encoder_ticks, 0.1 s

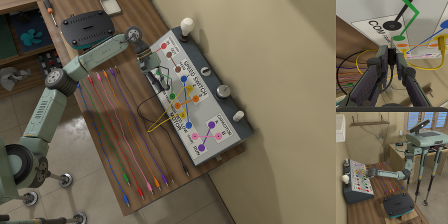R joints -59 86 64 66 -124 -92 -72, 820 119 117, 17 -77 -61, 79 -27 56, 13. Torso joints 556. Base. Camera 531 -303 1008, 26 31 -91, 88 -46 10
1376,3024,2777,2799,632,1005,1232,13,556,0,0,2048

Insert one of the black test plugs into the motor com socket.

1386,3018,2783,2777,639,1005,1252,4,562,0,0,2048
